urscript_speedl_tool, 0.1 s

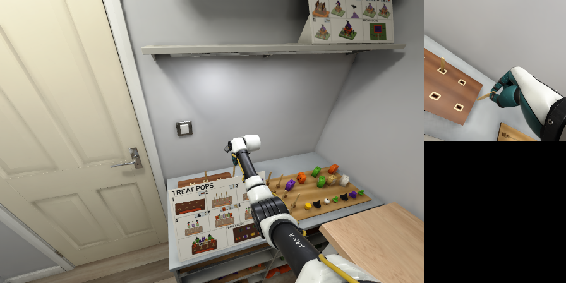R 127 577 668, 0 100 0, -25 0 97, 0, tips 15 41 124, 17 54 126, 6 45 62, -10 42 56, -22 42 51. Base. Head -23 33. Camera 759, 0 55 84, 100 0 0

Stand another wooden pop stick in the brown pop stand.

speedl(in_tool([0.161, 0.104, -0.005, 0.00, 0.00, 0.00]), a=5)
rq_move(255)
set_thumb([0.000, 0.000, 0.000])
set_index([0.000, 0.000, 0.000])
set_middle([0.000, 0.000, 0.000])
set_ring([0.000, 0.000, 0.000])
set_little([0.000, 0.000, 0.000])
set_base([0.000, 0.000, 0.00])
set_head([0.00, 0.00])
